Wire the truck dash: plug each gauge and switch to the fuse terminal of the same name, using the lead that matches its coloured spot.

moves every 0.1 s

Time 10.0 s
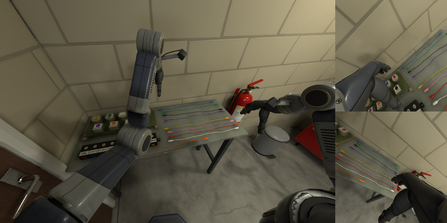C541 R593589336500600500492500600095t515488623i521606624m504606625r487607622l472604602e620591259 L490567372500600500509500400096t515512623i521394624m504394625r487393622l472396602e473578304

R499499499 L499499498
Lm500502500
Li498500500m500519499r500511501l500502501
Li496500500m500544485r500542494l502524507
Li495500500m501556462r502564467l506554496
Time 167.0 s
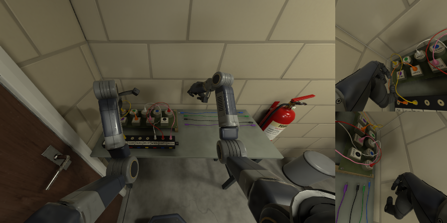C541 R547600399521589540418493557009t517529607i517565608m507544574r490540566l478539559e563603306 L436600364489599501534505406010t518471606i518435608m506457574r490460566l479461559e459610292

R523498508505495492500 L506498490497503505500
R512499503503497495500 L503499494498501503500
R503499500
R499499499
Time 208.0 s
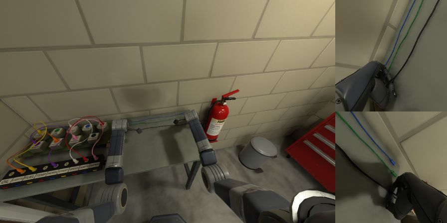C541 R548655393541591505496496600001t518535605i519557607m506544566r490541559l479541553e549622290 L427655377460591507491503400001t518466606i519443607m507456565r490460558l479460553e450627273

R500500499501501475500 L501501499502500525500
R499500499501501475500m500501499r500501499 L501501499503500525500t500497499m500499499r500498499l500499499
R500501499501501476500 L501501499503499524500
R500499499501501477500 L501500500502499522500
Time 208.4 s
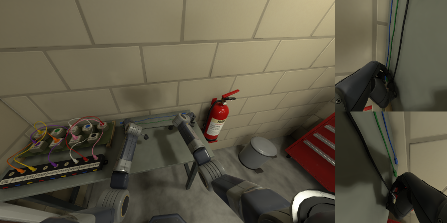C541 R549655393571571505496496600001t517535605i519558607m506545565r490542558l478542552e545620292 L426654377430571509490504401002t517466606i519443607m507455564r490458557l478459552e452629270

R499493499500500485500 L502494500501500514500
R497484499500500495500 L503485499501500505500e506499502
R493471499501500501500 L504473498
R489460498501501504500 L505463498502499498500
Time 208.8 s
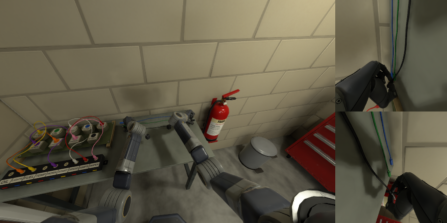C542 R547645392575566506496496600001t517535605i519558607m506545565r490542558l478542552e544618293 L427646376425565510490504401002t517466606i519443608m507455564r490458557l478459552e454628269

R481451498502501510500 L502452498504497492500
R474447498502502516500 L497444498506495485500
R470444498503503521500 L493439497508493480500
R467443497504503524500 L491437496510491477500
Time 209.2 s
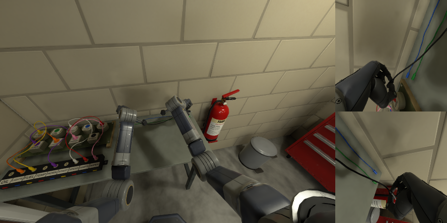C541 R534623392556583507501491600001t517535605i519558607m506545565r490542558l478542552e539613297 L427622376442581512502516401002t517466606i519443608m507455564r490458557l478459552e456624276

R466444497504502525500 L490441495510491475500
R465449497504503526500 L491449495510491475500
R462463496504503527500 L492466495511491475500
R459479496504503529500 L493483495511491475500
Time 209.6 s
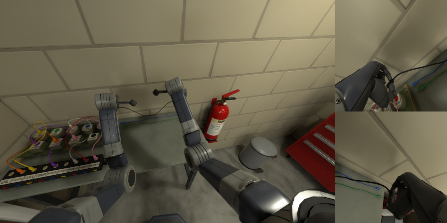C541 R516604391518598511509487599001t517535605i519558607m506545565r490542558l478542552e531604303 L424604374474594521523527407002t517466606i519443608m507455564r490458557l478459552e457617286

R457490496504503530500 L494492494510491475500
R456494496504503530500 L495495494510491475500
R456496496505504529500 L495496494511491475500
R456497496505504529500 L495497494511491475500
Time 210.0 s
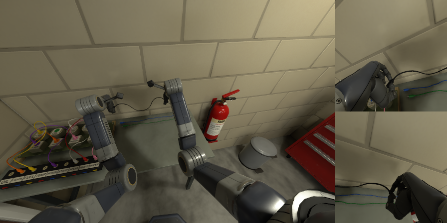C541 R495602390474595518521488597001t517535605i519558607m506545565r490542558l478542552e525605299 L423602372508593535547528416002t517466606i519443608m507455564r490458557l478459552e458617286

R456498496505503530500i501496498 L495497494510491475500
R457498496505503530500 L495497495510491476500e507501496
R458499496504503529500 L496498495510491477500e508502495
R461499496504503527500 L497498494509492478500
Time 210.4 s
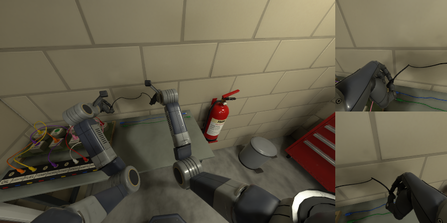C541 R474601389437573525529493595001t518535605i519557607m506545565r490542558l478542552e520611291 L422601371534579552567519428002t517466606i519443608m507455564r490458557l478459552e461618284

R465499496504503523500 L497498495508493481500
R470499497504502520500 L498499496507494484500
R477499497503501516500 L499499497506496487500
R483499497502501512500 L500499497504497491500
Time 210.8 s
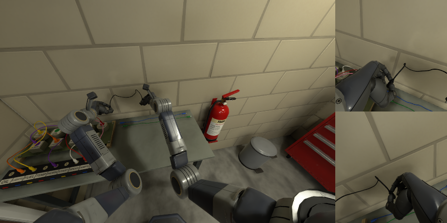C541 R461599388420552530533497594001t518535605i519557607m506545565r490542558l478542552e518615285 L421600370546563562575509435002t517466606i519443608m507455564r490458557l478459552e463620281

R491500498501501506500 L500499498502498495500
hold
L501499499
hold
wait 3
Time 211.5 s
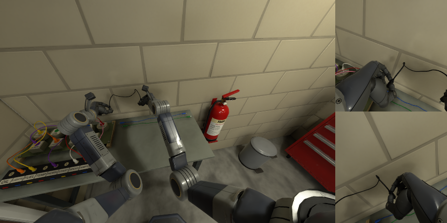C541 R459600388418549531534498594001t518535605i519557607m506545565r490542558l478542552e517615284 L421600370547561563576508436002t517466606i519443608m507455564r490458557l478459552e463620281

B501497506
B504493517
R502499500500500501500 B507488529
B509484540
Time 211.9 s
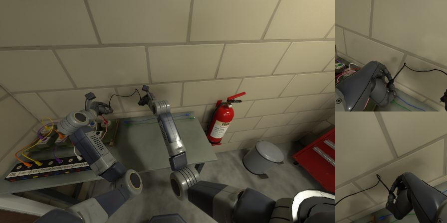C541 R459599389418548531534498594001t518535605i519557607m506545565r490542558l478542552e518615283 L421600371547561563576508436002t517466606i519443608m507455564r490458557l478459552e463620281

R502500500 B511480550
B513477559
B515475565
B517473570
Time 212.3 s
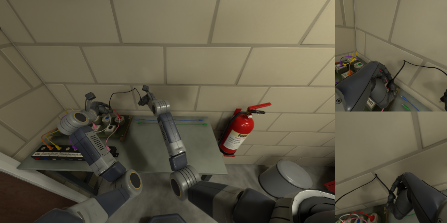C541 R459599388418548531534498594001t518535605i519557607m506545565r490542558l478542552e518615283 L421599371547561564576508436002t517466606i519443608m507455564r490458557l478459552e463620281

B517471574
B517471576
B518471575
Rt501503500 B517472571
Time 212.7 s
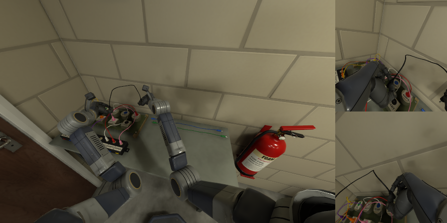C541 R459599388418548531534498594001t518535605i519557607m506545565r490542558l478542552e517615282 L421599370547561564576508436002t517466606i519443608m507455564r490458557l478459552e463620281

B516474567
B514477561
B512480553
B509483543
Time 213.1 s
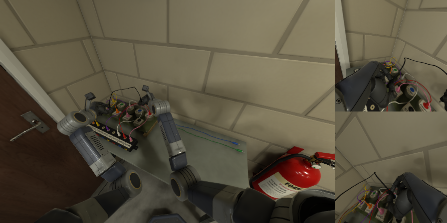C542 R459600388418548531534499594001t518535606i519557607m506545565r490542558l478542552e517615282 L421600370547561563576508436002t517466606i519443608m507455564r490458557l478459552e463620280

B507487533
B505491522
B502496510
R500499499
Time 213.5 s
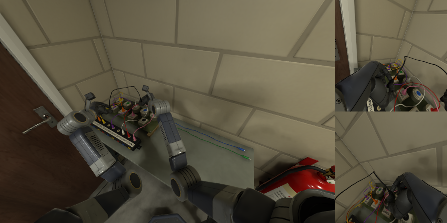C542 R459600388418548531534499594001t518535606i519557607m506545565r490542558l478542552e517615283 L421600370547561563576508436002t517466606i519443608m507455564r490458557l478459552e462620280

hold
hold
hold
Lt502497499
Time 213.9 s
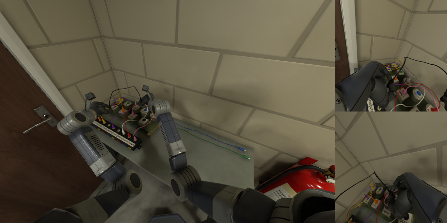C541 R459599388418548531534498594001t518535606i519557607m506545565r490542558l478542552e517615284 L421600370547561563576508436002t517466606i519443608m507455564r490458557l478459552e463620281

hold
hold
hold
hold
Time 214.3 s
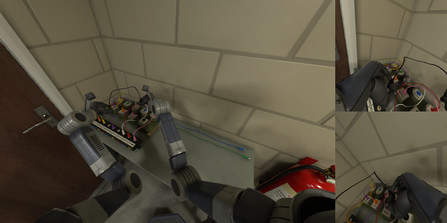C541 R459599388418548531534498594001t518535606i519557607m506545565r490542558l478542552e517615284 L421600370547561563576508436002t519466606i519443608m507455564r490458557l478459552e463620281

hold
hold
R501508499 L498508496502500501500
R500517499 L495519492504500501500
R500526499501500501500 L494531490505500501500
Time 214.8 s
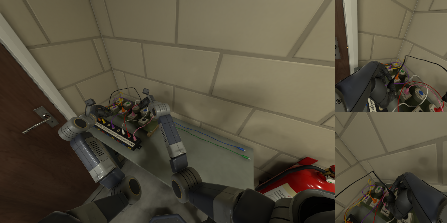C541 R459605388418548531534498594001t518535606i519557607m506545565r490542558l478542552e518616283 L419605368546559566576511436002t519466606i519443608m507455564r490458557l478459552e462623276

R499533499 L494540490505500501500
R500538499501500501500 L496547492
R500539499501500501500 L498548496
R500535499501500501500 L500544499
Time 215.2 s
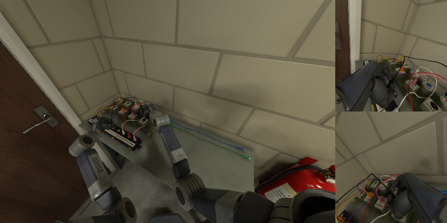C541 R458622389417547531534497594001t518535606i519557607m506545565r490542558l478542552e522621279 L418626366546558568576514437002t519466606i519443608m507455564r490458557l478459552e460631261

R500529499501500501500 L501536499
R500522499501500501500 L501527499
R501515499 L501519499
R501507499 L501510499
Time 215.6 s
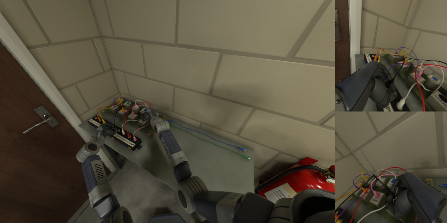C541 R458631389417545532534497594001t518535606i519557607m506545565r490542558l478542552e524623277 L418637366546558568576514437002t519466606i519443608m507455564r490458557l478459552e458634254

hold
hold
hold
hold
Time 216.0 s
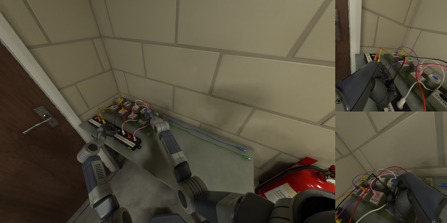C541 R458631389417545532534497594001t518535606i519557607m506545565r490542558l478542552e524623277 L418638366546558568576514437002t519466606i519443608m507455564r490458557l478459552e458634254

Lt499497499
R501500499 L501500499501500500500
R500502499500500501500 L501502500501500499500
R500504499 L503503502t500496498i500504498
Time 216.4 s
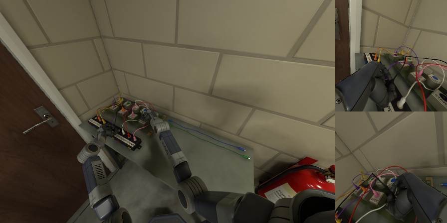C541 R458631389416545532534497594001t518535606i519557607m506545565r490542558l478542552e524623277 L418638367546557568576514437002t518466607i519444608m507455564r490458557l478459552e458634253

R501505499 L504501505
R501505499 L506501507
R501504499 L506500508
R501502498 L505499506
